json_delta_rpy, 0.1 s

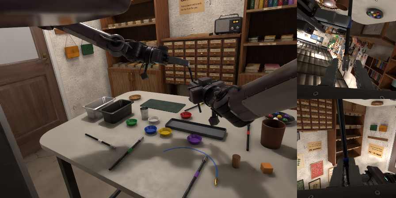R 514 3 213, 62 78 -3, -78 61 -13, 8. L 525 48 290, 43 -87 -26, 83 49 -27, 29. Base. Camera -80 -321 422, 67 65 -36, 66 -74 -9

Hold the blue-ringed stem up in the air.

{"right": {"position": {"x": 3.0, "y": -3.9, "z": 1.7}, "rotation": {"roll": -2.9, "pitch": -1.8, "yaw": 0.9}, "grip": 0.00}, "left": {"position": {"x": 0.2, "y": -0.1, "z": 0.5}, "rotation": {"roll": 2.3, "pitch": 1.5, "yaw": -0.6}}}
